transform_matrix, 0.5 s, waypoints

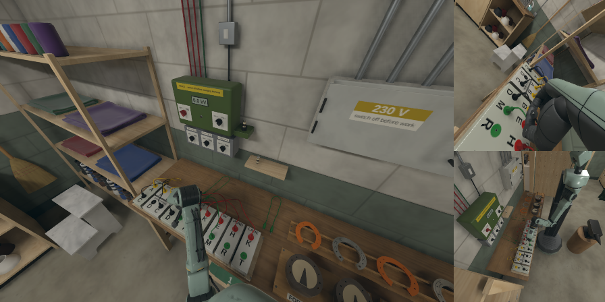R 456 -346 152, -4 -24 -97, 100 -7 -3, 0, tips 22 48 128, 26 60 130, 8 54 76, -14 51 67. Base. Head -62 38. Camera 70 -76 839, 37 -70 -62, -88 -47 0
matrix: 0.058 0.997 -0.045 0.456 0.968 -0.067 -0.242 -0.346 -0.245 -0.029 -0.969 0.152; gripper: 0.000; thumb: 0.022 0.048 0.128; index: 0.026 0.060 0.130; middle: 0.008 0.054 0.076; ring: -0.014 0.051 0.067
base: 0.000 0.000 0.000
head: -1.083 0.664

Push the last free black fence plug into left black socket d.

matrix: 0.085 0.987 -0.136 0.556 0.734 -0.154 -0.661 -0.343 -0.674 -0.043 -0.738 0.187; thumb: 0.024 0.059 0.123; index: 0.028 0.052 0.125; middle: 0.008 0.053 0.080; ring: -0.014 0.050 0.071
head: -1.076 0.667
